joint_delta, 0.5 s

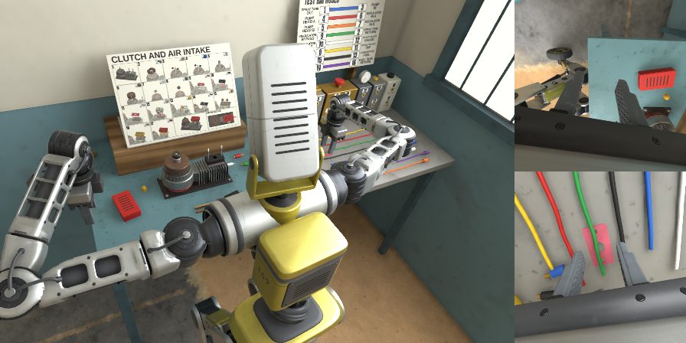R joints 83 77 -91 79 -90 82 -85, 419 -521 798, -1 0 -100, -100 7 1, 42. L joints 112 90 -83 125 -73 113 -67, 285 375 977, 0 0 -100, 97 -26 0, 42. Torso joints 304. Base. Camera -381 362 1696, 60 -42 -68, -49 -87 10

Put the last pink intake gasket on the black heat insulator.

R469489491490501460496500 L500499500500500500501500 B500500500
